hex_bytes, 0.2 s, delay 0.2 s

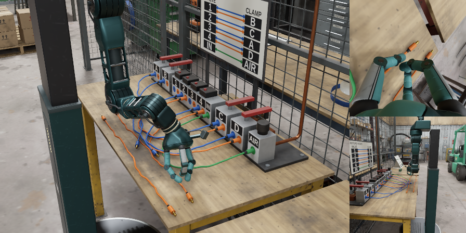R 17 736 1072, 17 84 -52, -70 -27 -66, 10, tips 0 -14 152, -10 -6 133, -13 7 152. Base. Camera 1605, -1 44 90, 100 2 0

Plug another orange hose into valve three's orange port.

83D82687D80D8087E8EEB800800800800800800800800800800800800
